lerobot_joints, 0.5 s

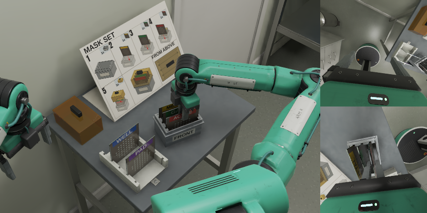R joints 84 96 -83 120 -89 91 -34, 397 -519 973, 0 0 -100, -85 53 0, 14. L joints 113 11 -87 82 -69 100 -107, 561 -37 1188, 0 0 -100, 0 -100 0, 110. Torso joints 610. Base. Camera 26 244 1954, 35 -57 -74, -85 -53 1
{"right_j1.pos": 84.4, "right_j2.pos": 96.0, "right_j3.pos": -82.6, "right_j4.pos": 120.1, "right_j5.pos": -88.8, "right_j6.pos": 91.2, "right_j7.pos": -33.6, "right_grip.pos": 12, "left_j1.pos": 112.9, "left_j2.pos": 11.1, "left_j3.pos": -86.9, "left_j4.pos": 81.8, "left_j5.pos": -68.6, "left_j6.pos": 100.2, "left_j7.pos": -106.7, "left_grip.pos": 100, "t1.pos": 610.1, "forward.pos": 0.0, "left.pos": 0.0, "turn_left.pos": 0.0}

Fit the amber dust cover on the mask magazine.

{"right_j1.pos": 97.4, "right_j2.pos": 95.3, "right_j3.pos": -90.5, "right_j4.pos": 119.8, "right_j5.pos": -87.7, "right_j6.pos": 96.3, "right_j7.pos": -31.6, "right_grip.pos": 12, "left_j1.pos": 112.7, "left_j2.pos": 11.1, "left_j3.pos": -86.7, "left_j4.pos": 81.7, "left_j5.pos": -68.8, "left_j6.pos": 100.4, "left_j7.pos": -106.7, "left_grip.pos": 100, "t1.pos": 610.3, "forward.pos": 0.0, "left.pos": 0.0, "turn_left.pos": 0.0}
